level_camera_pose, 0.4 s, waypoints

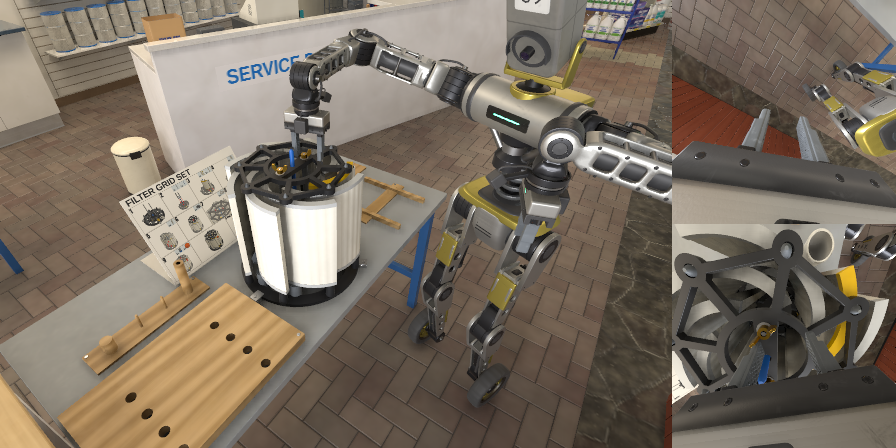R -77 519 939, 0 100 -1, 93 0 -36, 59. L 359 495 559, 0 100 0, 29 0 96, 39. Base. Camera 887, 0 63 77, 100 0 0
R481630485500600499593500464059 L590624390500600500529500596039 B500500500

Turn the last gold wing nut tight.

R480630488499600499593500464060
